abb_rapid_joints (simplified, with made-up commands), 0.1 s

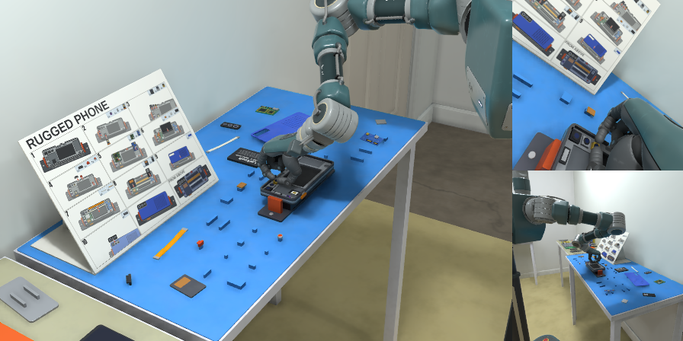R joints 78 40 -115 122 27 -97 130, 463 -135 38, 13 -8 -99, 81 -56 15, 1, tips 17 34 106, 19 55 107, 7 45 63, -10 43 56, -22 42 51. Torso joints 702. Base. Camera 422 1121 799, 6 -86 -50, -100 -5 -3
MoveAbsJ [77.9,39.5,-114.6,122.5,26.8,-97.5,129.6], v10, fine, tool0;
g_MoveTo 0.7;
Set_thumb [17.4,34.5,106.2];
Set_index [19.0,55.0,107.3];
Set_middle [6.6,45.3,62.7];
Set_ring [-10.0,42.9,55.9];
Set_little [-21.9,41.7,50.6];
Set_torso [702.0];
Set_base [0.0,0.0,0.0];

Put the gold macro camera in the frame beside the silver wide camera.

MoveAbsJ [77.8,39.5,-114.6,122.4,26.8,-97.4,129.6], v10, fine, tool0;
g_MoveTo 3.1;
Set_thumb [17.4,32.5,106.2];
Set_index [19.0,57.0,107.3];
Set_middle [6.7,44.9,63.1];
Set_ring [-10.1,43.2,55.7];
Set_little [-21.3,41.2,50.9];
